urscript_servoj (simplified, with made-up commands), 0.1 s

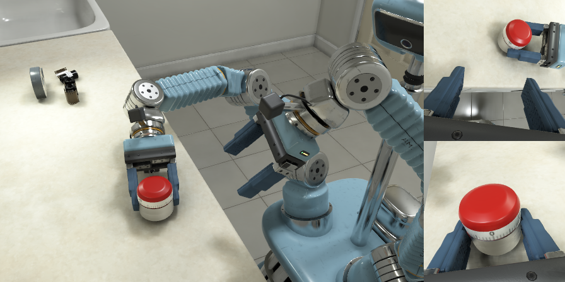R joints -12 27 11 61 37 64 111, 583 33 876, 20 91 -36, 98 -21 1, 61. L joints -13 9 33 51 -29 92 -156, 462 125 984, 59 -29 -75, -16 -96 23, 74. Torso joints 147. Camera 703 554 1416, -32 -72 -61, -92 40 0
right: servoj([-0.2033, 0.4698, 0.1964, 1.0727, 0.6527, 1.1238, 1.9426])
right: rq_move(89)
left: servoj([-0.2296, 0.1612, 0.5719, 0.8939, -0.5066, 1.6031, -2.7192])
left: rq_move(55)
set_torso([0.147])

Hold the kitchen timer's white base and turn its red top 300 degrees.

right: servoj([-0.1974, 0.4648, 0.1965, 1.0971, 0.6578, 1.1144, 1.9347])
right: rq_move(116)
